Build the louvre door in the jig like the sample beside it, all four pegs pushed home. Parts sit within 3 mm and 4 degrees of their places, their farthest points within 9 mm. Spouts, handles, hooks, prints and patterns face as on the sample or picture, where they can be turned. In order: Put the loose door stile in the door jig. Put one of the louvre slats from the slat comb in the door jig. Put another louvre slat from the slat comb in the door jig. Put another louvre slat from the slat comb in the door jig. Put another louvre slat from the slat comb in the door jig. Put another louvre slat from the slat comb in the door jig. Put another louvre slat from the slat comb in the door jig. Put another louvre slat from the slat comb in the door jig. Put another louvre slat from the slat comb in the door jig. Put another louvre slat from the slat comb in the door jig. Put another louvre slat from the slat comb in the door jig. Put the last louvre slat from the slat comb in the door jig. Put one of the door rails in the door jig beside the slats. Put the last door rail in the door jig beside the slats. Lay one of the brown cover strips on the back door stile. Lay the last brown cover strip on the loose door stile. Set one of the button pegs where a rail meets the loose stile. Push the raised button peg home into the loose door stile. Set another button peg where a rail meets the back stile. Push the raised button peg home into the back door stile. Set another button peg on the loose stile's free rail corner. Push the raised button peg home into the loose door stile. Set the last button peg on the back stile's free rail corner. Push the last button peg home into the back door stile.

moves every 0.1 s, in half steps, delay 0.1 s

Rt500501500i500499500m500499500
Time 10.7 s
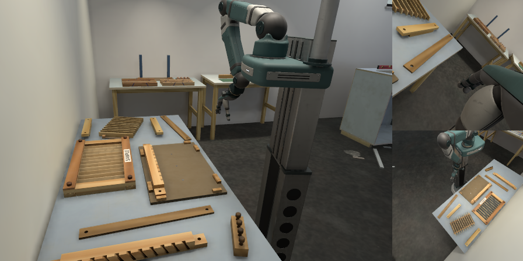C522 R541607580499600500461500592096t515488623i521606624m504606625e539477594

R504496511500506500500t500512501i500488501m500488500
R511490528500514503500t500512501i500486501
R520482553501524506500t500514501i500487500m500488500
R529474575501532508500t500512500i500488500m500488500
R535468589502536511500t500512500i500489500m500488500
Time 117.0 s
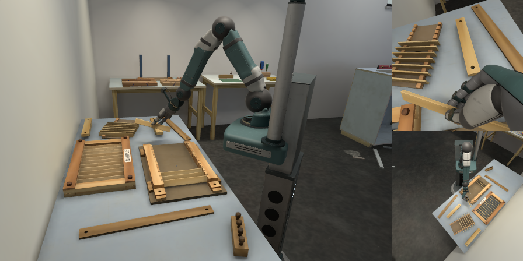C522 R450621576427561468508554583002t515538624i521555625m504556625e530500548

hold
B497500504
B487500515
B472499530
R504496495 B458499540
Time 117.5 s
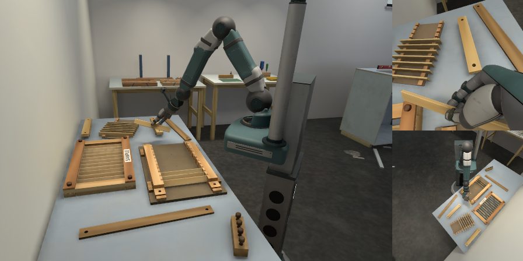C522 R451621565430561463503555584002t515538624i521555625m504556625e533500542

B447499547
B440498557
R500498500 B436498564
R502498497 B437498566
B442499561
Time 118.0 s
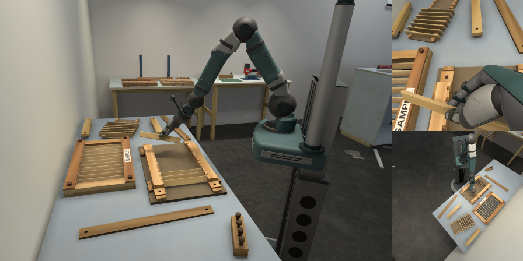C522 R471621527438561450487554583002t515538624i521555625m504556625e558500519

B450499555
B462500542
B476501528
R496502502
R494502505
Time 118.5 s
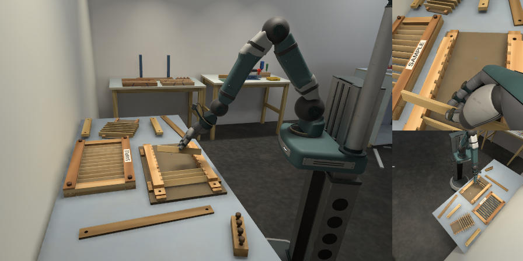C522 R491620502446560441474554580002t515538624i521555625m504556625e574500509

R496502502
hold
hold
hold
hold
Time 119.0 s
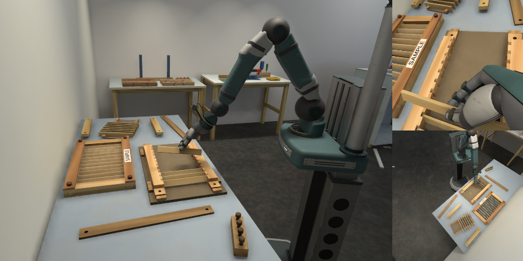C522 R490621502446561441474554580002t515538624i521555625m504556625e573500509

hold
hold
hold
R499502502 B500500500
R496514509502500494500
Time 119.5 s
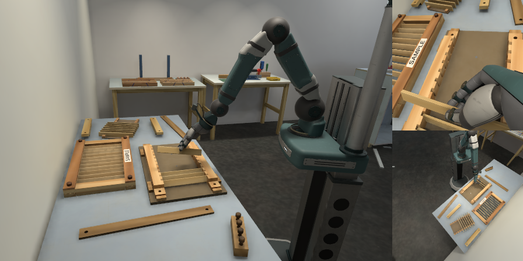C522 R489621502447561441474554580002t515538624i521555625m504556625e573500509

R492528517504498485500
R487544523505496476500
R488554526505496474500
R492548517502498481500
R499534502
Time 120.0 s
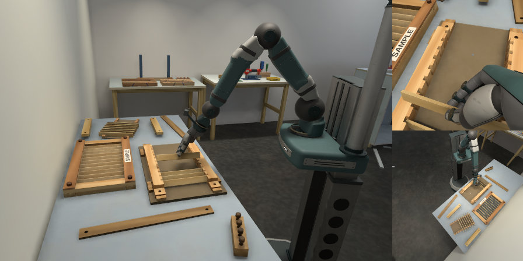C522 R487632507459570442481556581002t515538624i521555625m504556625e565506511

R502518494
hold
hold
hold
R502500501499502504500
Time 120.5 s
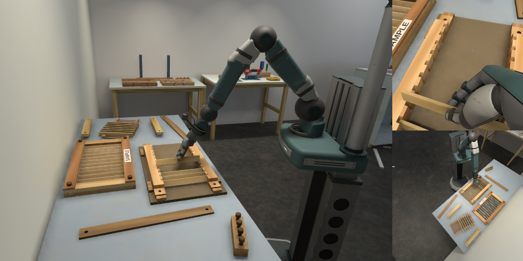C522 R488634506459570442482556581002t515538624i521555625m504556625e564507511

R504502501498504509500
R507508500
R508512496499502502500
R505514494500500497500
R502514491501498496500
